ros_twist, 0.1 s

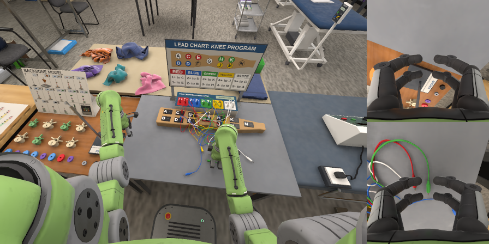R 403 -126 797, 0 -1 -100, -100 7 0, 19, tips 18 -18 131, 18 17 131, -18 18 131, -18 -18 131. L 492 364 844, 0 0 -100, -92 -39 0, 20, tips 19 18 131, 18 -18 130, -18 -18 131, -18 17 131. Base. Camera 105 9 1542, 57 6 -82, 11 -99 0

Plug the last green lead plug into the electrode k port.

right_twist: {linear: {x: 0.000, y: -0.006, z: -0.005}, angular: {x: 0.00, y: 0.00, z: 0.00}}
right_gripper: {position: 0.019}
right_thumb: {thumb_x: 0.000, thumb_y: 0.000, thumb_z: 0.000}
right_index: {index_x: 0.000, index_y: 0.000, index_z: 0.000}
right_middle: {middle_x: 0.000, middle_y: 0.000, middle_z: 0.000}
right_ring: {ring_x: 0.000, ring_y: 0.000, ring_z: 0.000}
left_twist: {linear: {x: -0.001, y: -0.004, z: 0.003}, angular: {x: 0.00, y: 0.00, z: 0.00}}
left_gripper: {position: 0.019}
left_thumb: {thumb_x: 0.000, thumb_y: 0.000, thumb_z: 0.000}
left_index: {index_x: 0.000, index_y: 0.000, index_z: 0.000}
left_middle: {middle_x: 0.000, middle_y: 0.000, middle_z: 0.000}
left_ring: {ring_x: 0.000, ring_y: 0.000, ring_z: 0.000}
cmd_vel: {linear: {x: 0.000, y: 0.000}, angular: {z: 0.00}}
